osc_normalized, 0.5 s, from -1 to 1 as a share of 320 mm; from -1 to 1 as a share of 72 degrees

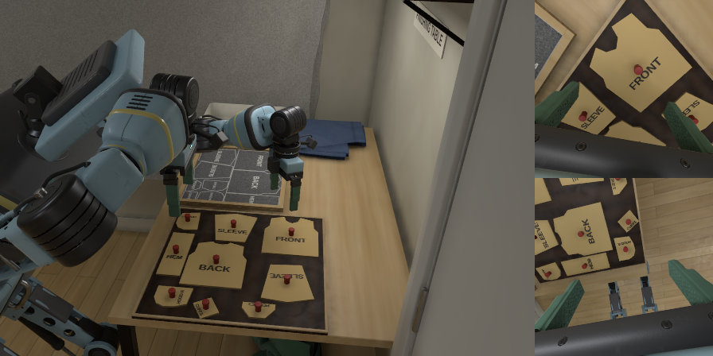R 429 -54 297, 0 0 -100, 0 -100 0, 110. L 630 229 129, 0 -5 -100, 46 -89 4, 110. Base. Camera 635 -852 809, -4 86 -50, 100 6 3

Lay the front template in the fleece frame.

[0.000, 0.000, 0.000, 0.000, 0.000, 0.000, -1.00, 0.008, -0.022, -0.014, 0.040, -0.002, -0.028, -1.00, 0.000, 0.000, 0.000]
